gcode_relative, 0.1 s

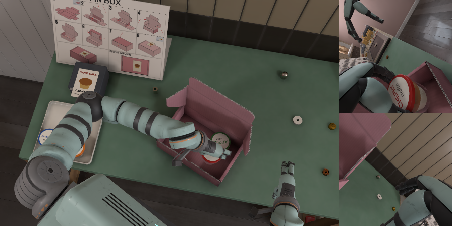R 449 -245 216, 33 9 -94, 91 24 34, 81, tips 13 -11 103, 18 90 104, 3 89 105. L 422 -31 156, 19 7 -98, -35 94 0, 65, tips 13 -1 104, 18 -79 106, 4 -79 105. Base. Camera 69 -109 1347, 30 21 -93, 57 -82 0

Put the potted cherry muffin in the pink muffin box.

T1 G91 G1 X0.1 Y-0.3 Z-0.1
T2 G91 G1 X0.5 Y-0.2 Z-5.5 A0.0 B0.0 C0.0 S50.0
